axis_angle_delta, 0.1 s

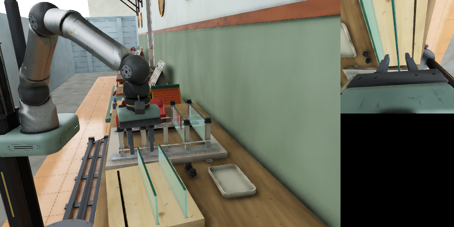R 523 -365 947, 0 0 -100, -96 -28 0, 44. Base. Camera 623 -1026 1253, -2 95 -30, 100 1 -4

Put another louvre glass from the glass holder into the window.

position: 0.9 -3.3 -2.7; rotation: -0.78 -0.63 -0.02 0.3
base: 0.0 0.0 0.0
